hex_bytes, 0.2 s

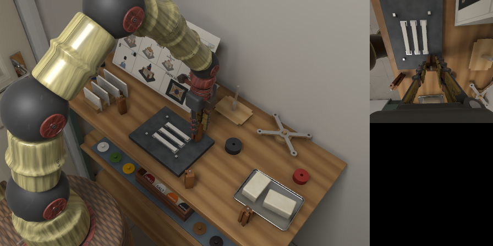R 74 981 773, 0 100 0, 67 0 75, 25. Base. Camera 1081, 2 78 62, 100 -3 0

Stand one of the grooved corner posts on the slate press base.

8047FE840800800800DE7800800800
